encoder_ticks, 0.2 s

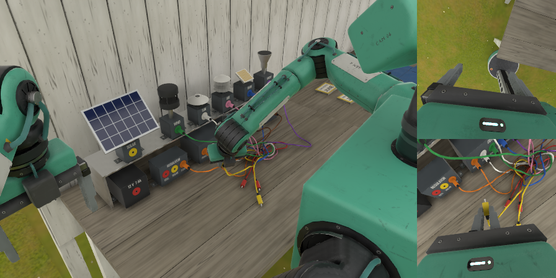R joints 94 32 -112 115 57 -87 122, 573 -161 145, 43 -30 -85, -55 -83 1, 13. L joints 120 74 -85 118 -66 115 -130, 412 390 451, 0 0 -100, 0 -100 0, 110. Torso joints 722. Base. Camera 18 453 814, 58 -58 -57, -73 -68 -5
3116,2409,776,3354,2695,1058,3438,13,3415,2894,1077,3393,1301,3356,565,110,722,0,0,2048

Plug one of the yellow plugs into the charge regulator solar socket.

3110,2348,776,3271,2676,1154,3304,0,3419,2891,1078,3390,1304,3359,566,110,720,0,0,2048
